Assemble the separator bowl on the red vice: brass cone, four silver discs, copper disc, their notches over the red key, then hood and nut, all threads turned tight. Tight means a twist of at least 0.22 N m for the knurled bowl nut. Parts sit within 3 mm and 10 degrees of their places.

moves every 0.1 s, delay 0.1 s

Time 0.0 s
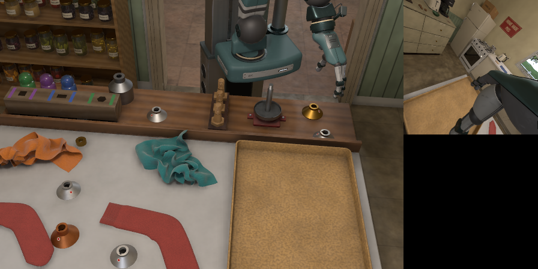C544 R587690500500600500529500404096t515488623i521606624m504606625e548636612

hold
Rm500498500
Ri498500500m500481499
Ri496500500m500456485
Ri495500500m501446462
Rm502460457
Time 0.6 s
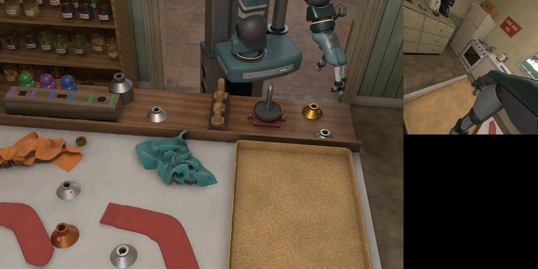C544 R587690500500600500529500404080t515488623i517606624m504560608e548636612

Ri498500500m502483470
hold
Rm500499494
Rm500500495
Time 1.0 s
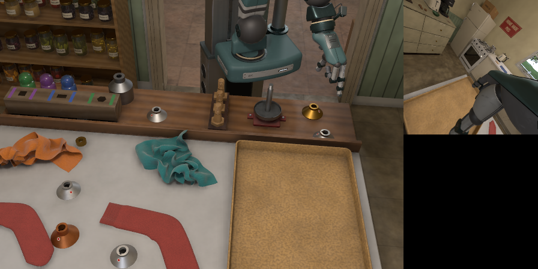C544 R587690500500600500529500404072t515488623i516605624m506543578e548636612

R500498500
R500492500e500492500
R500484500e500483500
R500477500e500478500
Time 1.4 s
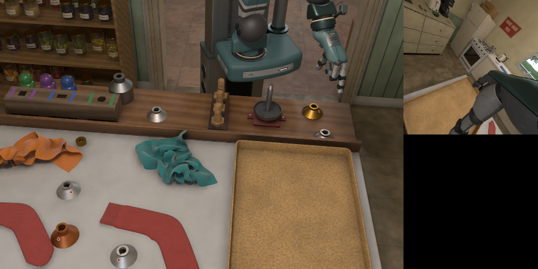C544 R587687500500600500529500404072t515488623i516605624m506544574e548635612

R500473500e500478500
R500474500e500478500
R500477500e500479500
R500480500e500479500
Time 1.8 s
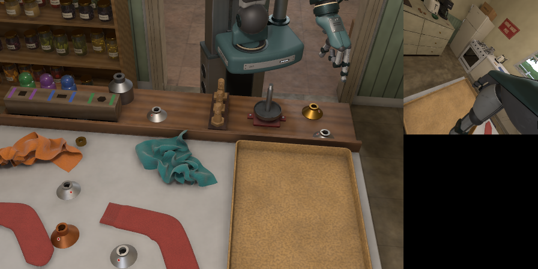C544 R587675500500600500529500404072t515488623i516606624m506544574e548623612

R500481500e500479500
R500479500e500479500
R499479500e500479500
R499483500e500479500
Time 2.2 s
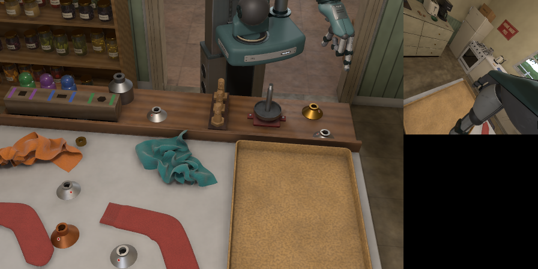C544 R587666500500600500529500404072t515488623i516606624m506544574e548614612

R500491500e500484500
hold
hold
hold
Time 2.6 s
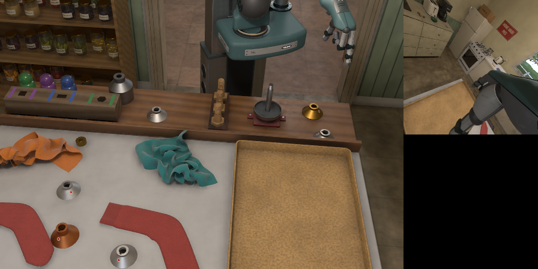C544 R587664500500600500529500404072t515488623i516606624m506544574e548610612

hold
hold
B498500497
B493500489
B486500478
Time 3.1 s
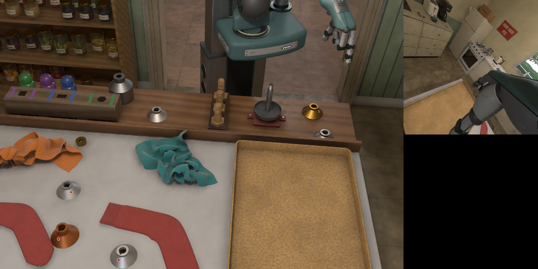C544 R587664500500600500529500404072t515488623i516606624m506544574e548610612

R498499501 B479501467
B473501457
B467502449
B462502441
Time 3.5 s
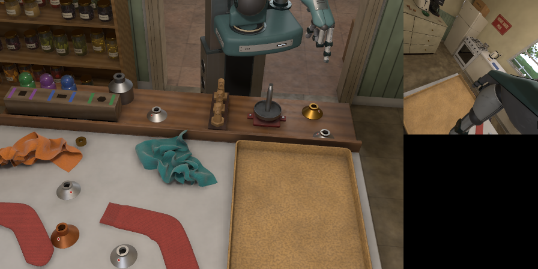C544 R569664506500600500518500402072t515488623i516606624m506544574e542610623

B457503434
R499500501 B454503428
B451503424
B450504423
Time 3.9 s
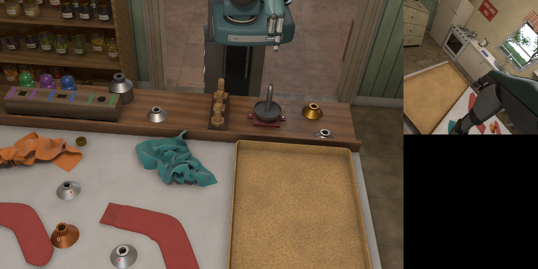C544 R538664521500600500498500400072t515488623i516606624m506544574e536610642

B448504420
B449504421
B450504423
B452504425
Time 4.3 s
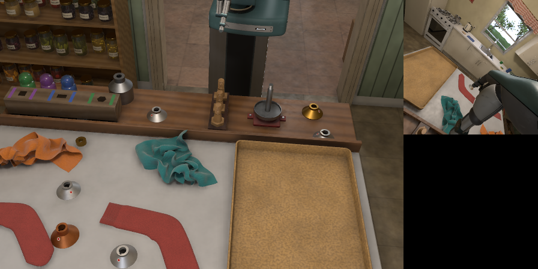C544 R511664544500600500477500403072t515488623i516606624m506544574e534610659

B455503431
B459503438
R500500499 B464502445
B470502453
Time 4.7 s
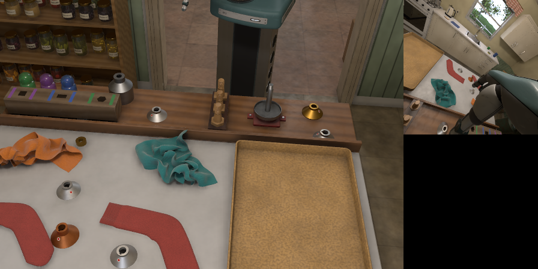C544 R487664575500600500455500411072t515488623i516606624m506544574e537610683

B475502462
B481501472
R500500499 B489501484
R501500498
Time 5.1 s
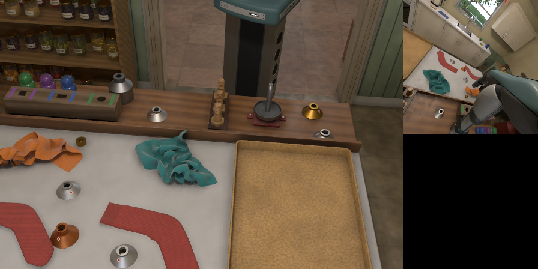C544 R480664590500600500446500416072t515488623i516606624m506544574e539610691

hold
hold
hold
hold
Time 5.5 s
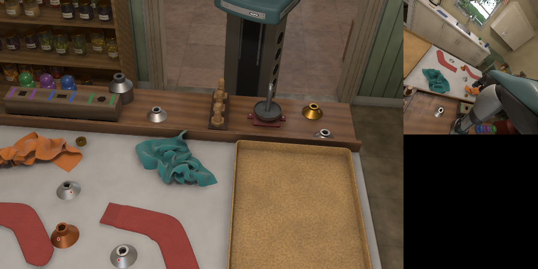C544 R479664590500600500446500416072t515488623i516606624m506544574e539610691

hold
hold
hold
hold
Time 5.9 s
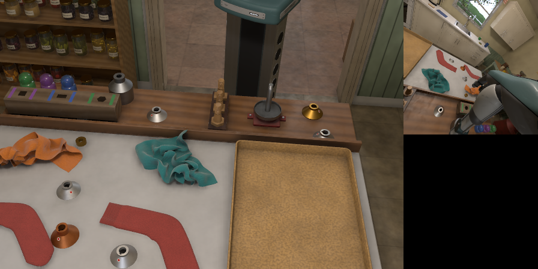C544 R479664590500600500445500416072t515488623i516606624m506544574e539610691

R510510493499499499500t500511501i500489501 B500500500
R522521485498498497500t500512501
R533530479498498496500t500514501i500486501
R539535476497498495500t500512500i500487500
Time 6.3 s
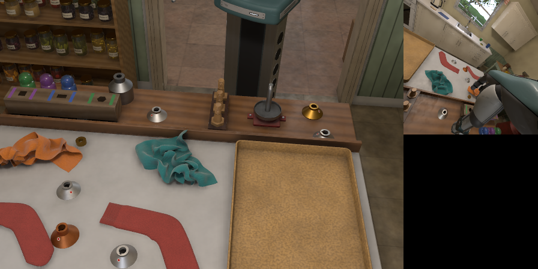C544 R485670586503600498447500415056t515498624i516595625m506544574e539610691

R543537477497497495500t500512500i500488500
R545538478497497495500t500506500i500495500
R547538479497497495500t501519498i501482498m500500498
R548537481497497495500t500503500i500495500m500500499
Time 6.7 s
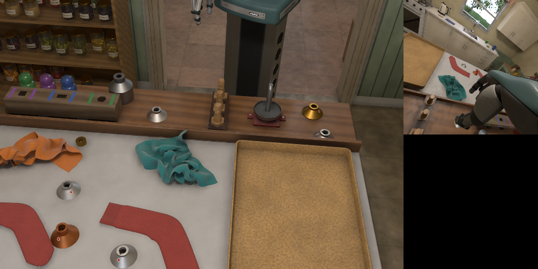C544 R505688575511599494451500413032t515514624i516578625m506544574e539611685

R549537483497497495500t501516498i501485498m500500498
R550537485497497495500t499494501i499508501m500500501
R551538487497496495500
R551538489497496494500
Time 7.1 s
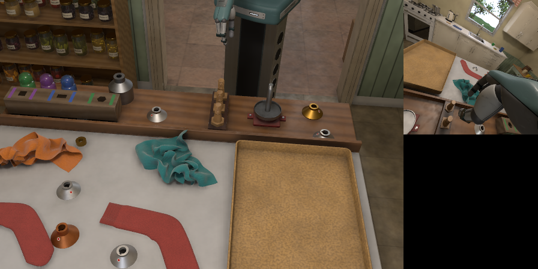C544 R523702569518598491455500411025t515519624i516574625m506544573e540612680

R552537491497496494500t500496500m500500501
R552537494497496494500
R552537496498496494500
R552537498498496494500
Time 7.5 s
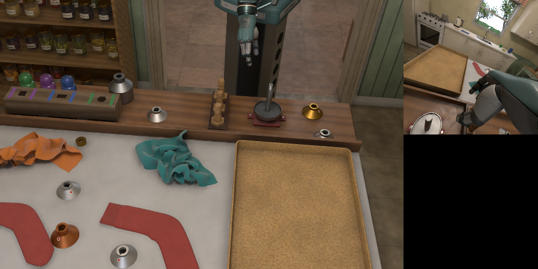C544 R547720566527596489461500408034t515513625i515580626m506544574e543615668

R552537499497495494500
R552538502497495495500
R552537504498495494500
R552537506498495494500
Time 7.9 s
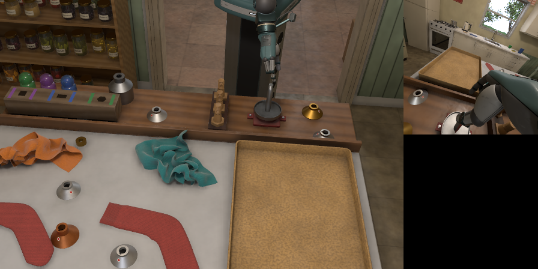C544 R566734566534593488467500406034t515513625i515581626m506544574e547619660

R551536509498495494500
R551536511498495494500
R551536512499494494500
R549537513499494495500
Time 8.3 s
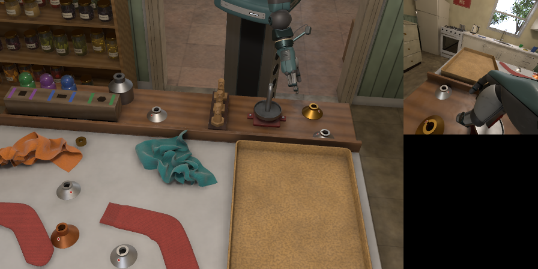C544 R587749569542590488474500403034t515513625i515581626m506544574e556627649

R542536513499495495500
R533534512499496496500
R520530508
R509525504499499498500
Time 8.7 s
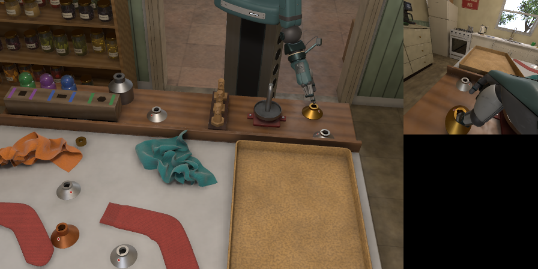C544 R604766574548587491481500402034t515513625i515581626m506544574e569640638

R503515502
R501506501500500500500
hold
hold
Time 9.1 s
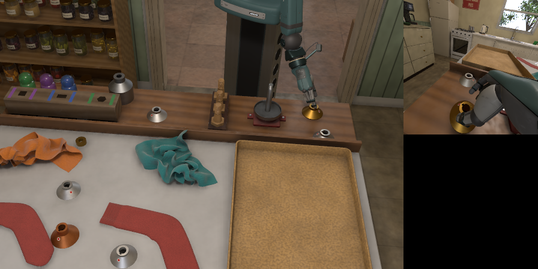C544 R605770575549587490481500402034t515513625i515581626m506544574e570643636

R500506500t500502500
R499513500t500508499i500493499m500500499
R499516500t500503500i500497500m499500500
R499515500t501510499i501491499m500500499
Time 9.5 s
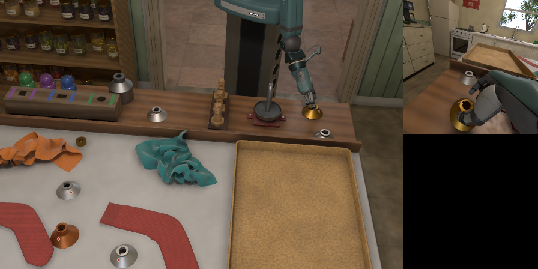C544 R605774575549587491481500402027t515518624i515576625m506544574e571647634

R499509500t500499500i500501500m500500501
hold
R500500500
hold
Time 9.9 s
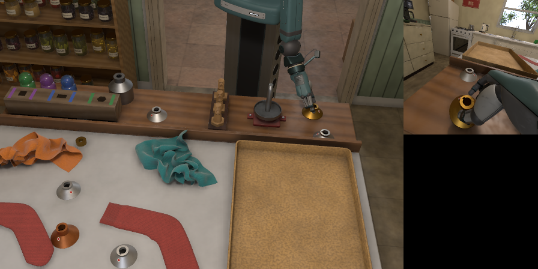C544 R605777575549587491481500402027t515518624i515577625m506543575e571649632

Rt500505500i500496500
Rt500505500
Ri500496500
Rt500504500i500496500
Ri500496500
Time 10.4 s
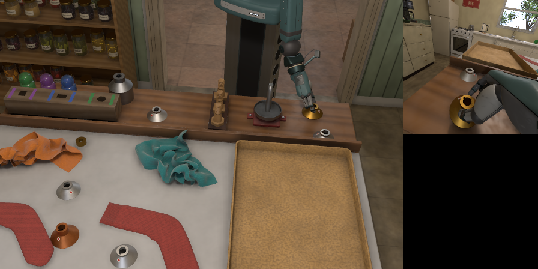C544 R605777575549587491481500402022t515522624i515573625m506543575e572649632

Rt500503500i500496500
Rt500504500i500496500
Ri500499500
Rt500501500i500498500m500500499
Rt500505499i500494499m500500498
R500499500500499501500t501508498i501491498m500500497
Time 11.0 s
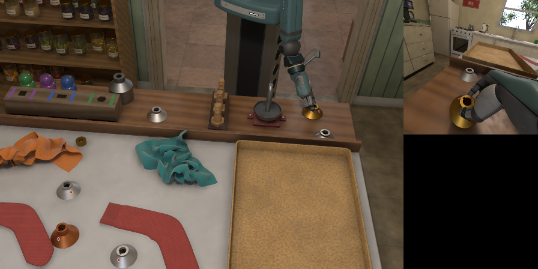C544 R605777575549587490481500402017t515525625i515570626m506543574e572649632

R501498499501493508500m500500497
R503497499502486515500t500509498i501490498m500500497
R504497499501481518500m500500497
R503498499500479519500m500500497
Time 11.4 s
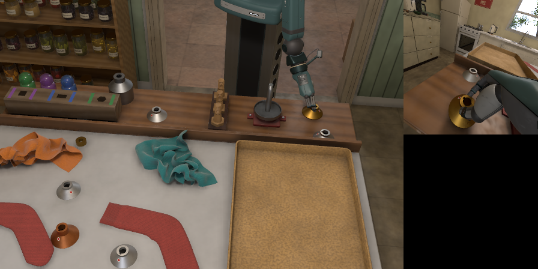C544 R605776575533594499499500400015t515526624i515568625m506544570e572646634

R503498499498478519500m500500497
R503498500497477517500
R504499501496477516500m500500497
R504499501494476516500
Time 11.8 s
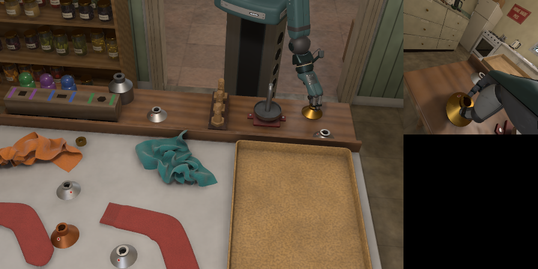C544 R605776575510599503528500404015t515525624i515568625m506544567e572645635

R503499502493476515500m500500497
R502500502492476514500
R502500503490477514500
R502500503489477513500m500501499
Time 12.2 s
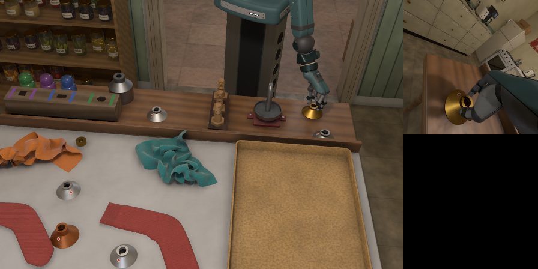C544 R606776575487598489563500422015t515525624i515568625m506544564e574645636

R502500504487477513500
R502501504486479512500
R501501503488483509500
R500501503490488507500
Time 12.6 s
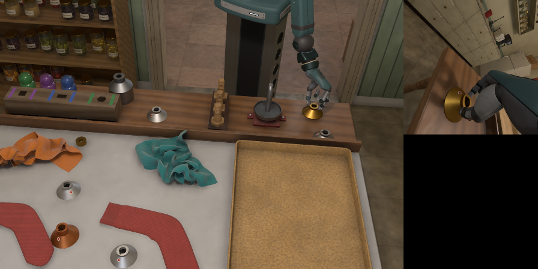C544 R606776575477591465583500445016t515525624i515568625m506545563e576646637

R500500502494493504500
hold
hold
Rt501507499i501493499
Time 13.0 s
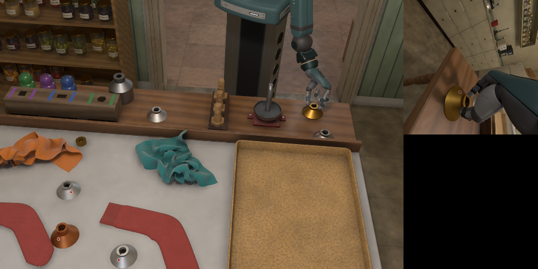C544 R606776575476588459587500450016t515525624i515568625m506545563e577646637

Rt500502500i500498500
Rt500499500i500501500
Rt500497500i500503500
Rt500495500i500505500
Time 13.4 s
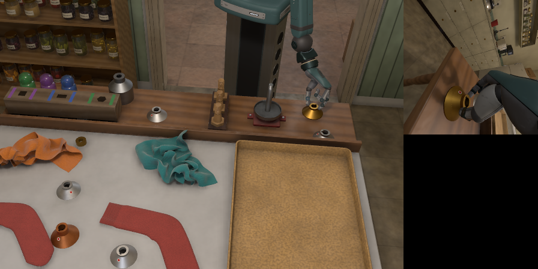C544 R606776575476588459587500450019t515523625i515570626m506545563e577646637

Rt500492500i500508500m500499505
Rt500494500i500506500m500498507
Rm500499507
Rm500500506
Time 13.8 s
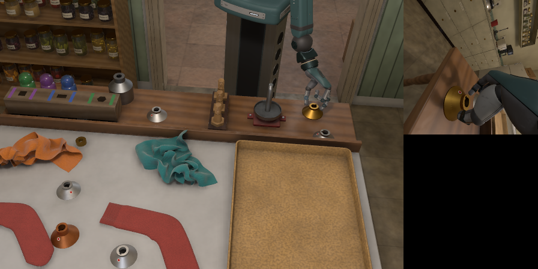C544 R606776575476588459587500450028t515517625i515577626m506543570e577646637

Rm500501504
hold
Rm500500501
R500499500501501499500m500500501
R500499498507508495500
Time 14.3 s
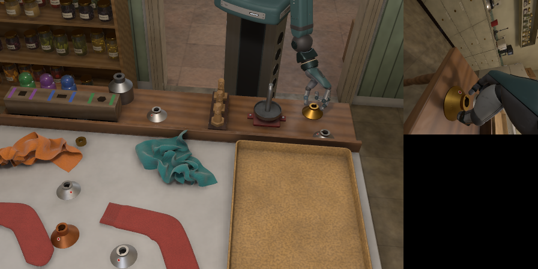C544 R606776575476588459587500450029t515516625i515577626m506544573e577646637

R499499497513517491500
R498499496516523487500
R498499496515525486500
R497500497513527485500
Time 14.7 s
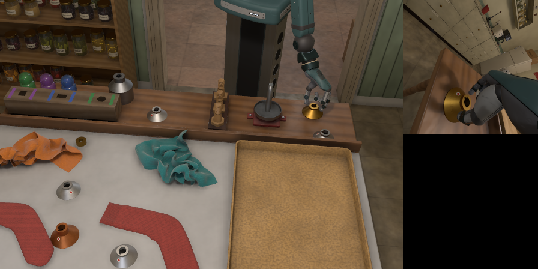C544 R606776575483597482570499429029t515516625i515578626m506544574e575645637

R497500497512528484500
R497500498510528483500
R496500498508528482500
R495501499506528481500
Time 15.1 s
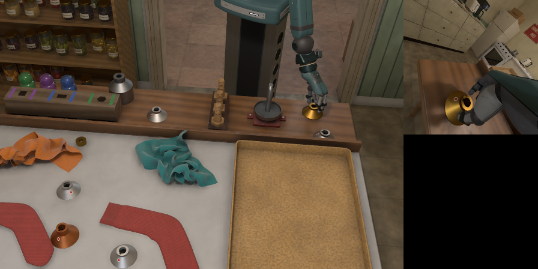C544 R606776575501600500541500409029t515516625i515578626m506544574e573645636

R495501500504527480500
R496501501502526479500
R496502502500524479500
R496502502499519482500
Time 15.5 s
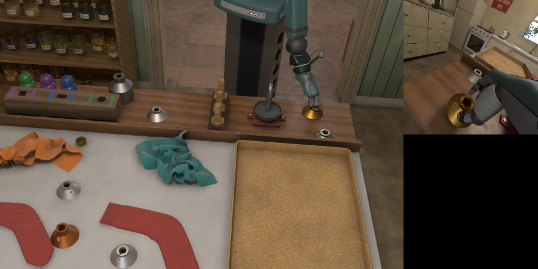C544 R605777575535594499497500400029t515516625i515578626m506544574e572647634

R497501501498513486500
R498501500499507492500
hold
R500500500
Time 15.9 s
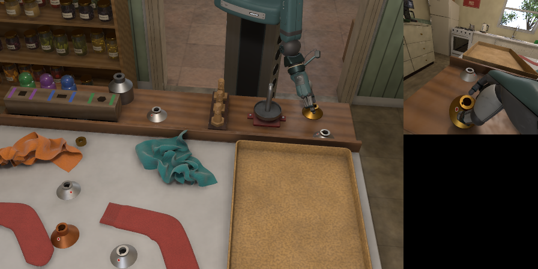C544 R605777575549587491481500402029t515516625i515578626m506544574e572649632

hold
Rt500505500i500494500
hold
Rt500505500i500494500
Rt500505500i500493500
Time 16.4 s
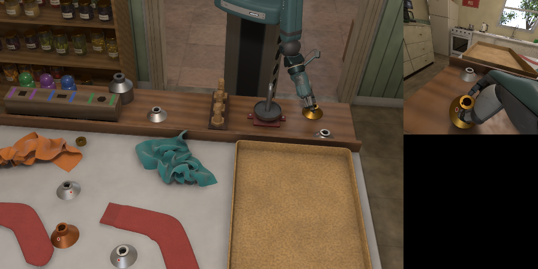C544 R605777575549587491481500402023t515520625i515573626m506544574e572649632

Rt500505500i500494500
Rt500505500i500493500
Rt500501499i500497499
Rt500505499i500493498m500500499
Rt500509498i501490497m500500497
